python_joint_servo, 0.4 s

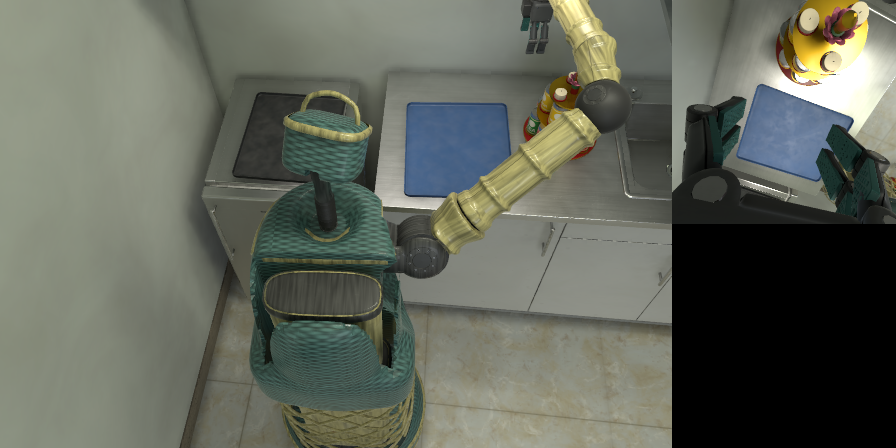R joints 153 50 28 82 -54 -90 98, 736 -548 378, 0 0 -100, -100 -5 0, 90. Torso joints 655. Base. Camera -721 -163 1602, 54 10 -83, 7 -99 -8
arm.servo_j([2.668, 0.866, 0.487, 1.422, -0.949, -1.570, 1.711])
arm.gripper.move(0.090)
torso.move(0.655)
base.move(0.000, 0.000, 0.000)

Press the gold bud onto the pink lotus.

arm.servo_j([2.674, 0.868, 0.485, 1.427, -0.948, -1.572, 1.712])
